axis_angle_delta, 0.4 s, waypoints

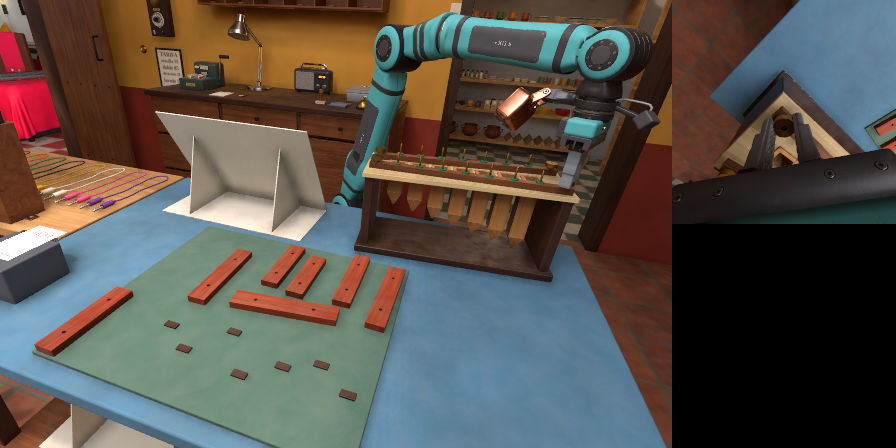R 659 394 1009, 0 0 -100, 71 -70 0, 22. Base. Camera 1351 -55 1248, -88 -1 -47, -3 100 4

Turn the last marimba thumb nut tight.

position: 0.0 -0.1 0.0; rotation: -0.15 0.18 -0.97 0.3; gripper: 3.2
base: 0.0 0.0 0.0
